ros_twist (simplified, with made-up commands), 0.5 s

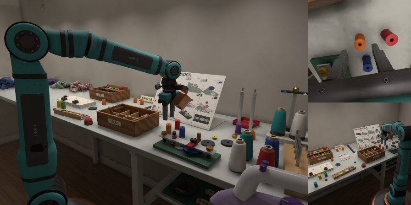R 618 -46 892, 0 1 -100, 94 35 0, 48. Base. Camera 61 -814 1220, 51 82 -26, 85 -53 -1

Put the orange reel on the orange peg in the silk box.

twist: {linear: {x: -0.001, y: 0.000, z: 0.000}, angular: {x: -0.01, y: 0.00, z: 0.00}}
gripper: {position: 0.048}
cmd_vel: {linear: {x: 0.000, y: 0.000}, angular: {z: 0.000}}
